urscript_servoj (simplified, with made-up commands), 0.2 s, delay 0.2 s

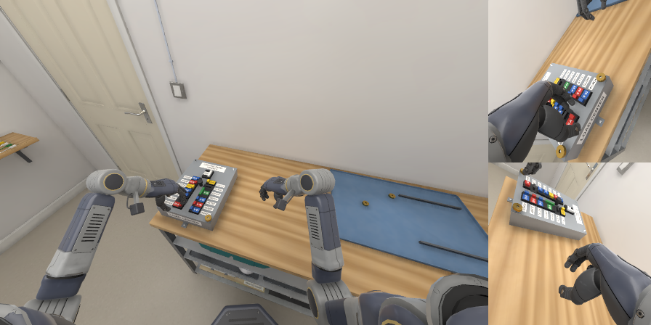R joints 6 20 -8 110 24 -97 -26, 464 -123 139, 0 0 -100, 78 62 1, 35, tips 15 22 124, 24 72 125, 6 72 125, -10 40 66, -22 39 60. L joints 65 44 -62 99 66 -86 -36, 469 240 139, 0 0 -100, -62 78 0, 35, tips 15 -22 125, 24 -72 125, 6 -72 125, -10 -41 65, -21 -39 59. Torso joints 655. Base. Head -3 43. Camera 116 -4 672, 73 -4 -68, -5 -100 0
right: servoj([0.1115, 0.3550, -0.1451, 1.9210, 0.4205, -1.7002, -0.4513])
right: rq_move(162)
right: set_thumb([0.015, 0.022, 0.124])
right: set_index([0.024, 0.072, 0.125])
right: set_middle([0.006, 0.072, 0.125])
right: set_ring([-0.010, 0.040, 0.066])
right: set_little([-0.022, 0.039, 0.060])
left: servoj([1.1309, 0.7708, -1.0848, 1.7260, 1.1526, -1.4999, -0.6300])
left: rq_move(162)
left: set_thumb([0.015, -0.022, 0.125])
left: set_index([0.024, -0.072, 0.125])
left: set_middle([0.006, -0.072, 0.125])
left: set_ring([-0.010, -0.041, 0.065])
left: set_little([-0.021, -0.039, 0.059])
set_torso([0.655])
set_base([0.000, 0.000, 0.0000])
set_head([-0.0514, 0.7490])

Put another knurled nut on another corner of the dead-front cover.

right: servoj([0.2655, 0.3533, -0.0295, 1.9206, 0.3713, -1.7102, -0.4585])
right: rq_move(163)
right: set_thumb([0.015, 0.021, 0.125])
right: set_index([0.024, 0.072, 0.126])
right: set_little([-0.021, 0.039, 0.060])
left: servoj([1.1298, 0.7724, -1.0839, 1.7225, 1.1553, -1.5017, -0.6336])
left: set_thumb([0.015, -0.021, 0.125])
left: set_middle([0.006, -0.072, 0.126])
set_base([0.000, 0.000, 0.0002])
